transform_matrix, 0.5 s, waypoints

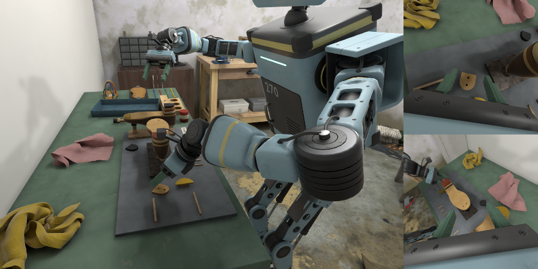R 523 -247 275, 37 65 -66, 87 -49 -1, 71. L 545 130 67, 55 -34 -76, -52 -86 1, 61. Base. Camera 574 749 501, -22 -87 -44, -97 24 1
right matrix: 0.332 0.869 0.366 0.523 0.573 -0.494 0.654 -0.247 0.749 -0.008 -0.662 0.275; gripper: 0.071
left matrix: 0.656 -0.518 0.548 0.545 -0.391 -0.855 -0.340 0.130 0.645 0.009 -0.764 0.067; gripper: 0.061
base: 0.000 0.000 0.000

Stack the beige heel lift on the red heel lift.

right matrix: 0.332 0.869 0.366 0.523 0.573 -0.494 0.654 -0.246 0.749 -0.007 -0.662 0.275
left matrix: 0.650 -0.530 0.545 0.546 -0.400 -0.848 -0.348 0.131 0.647 0.008 -0.763 0.029
